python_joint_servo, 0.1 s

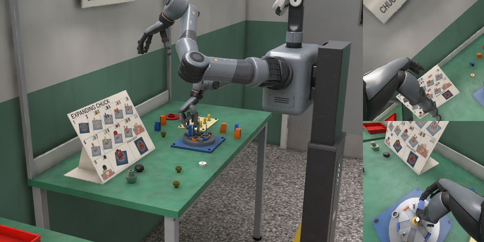R joints 52 52 -66 110 68 -54 47, 518 -24 88, -39 22 -89, 85 47 -25, 10, tips 17 28 123, 25 64 125, 6 45 63, -14 43 56. L joints 75 69 -37 113 74 -98 56, 578 184 467, 0 0 -100, -100 0 0, 96, tips 17 13 122, 29 -106 123, 6 -107 125, -18 -107 121. Torso joints 696. Base. Camera -458 1934 813, 44 -84 -31, -89 -46 0
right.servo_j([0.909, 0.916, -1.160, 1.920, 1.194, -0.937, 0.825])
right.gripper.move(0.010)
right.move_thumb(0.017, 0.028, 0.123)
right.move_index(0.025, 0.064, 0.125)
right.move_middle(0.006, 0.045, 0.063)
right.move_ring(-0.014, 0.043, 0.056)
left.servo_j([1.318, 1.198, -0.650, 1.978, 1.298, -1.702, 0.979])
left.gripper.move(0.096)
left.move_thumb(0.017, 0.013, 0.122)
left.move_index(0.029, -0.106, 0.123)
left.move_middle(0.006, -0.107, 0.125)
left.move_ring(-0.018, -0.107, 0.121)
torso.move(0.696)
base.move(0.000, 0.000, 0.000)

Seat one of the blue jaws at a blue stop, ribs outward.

right.servo_j([0.903, 0.913, -1.160, 1.912, 1.200, -0.928, 0.816])
right.gripper.move(0.000)
right.move_thumb(0.020, 0.038, 0.121)
right.move_index(0.024, 0.053, 0.122)
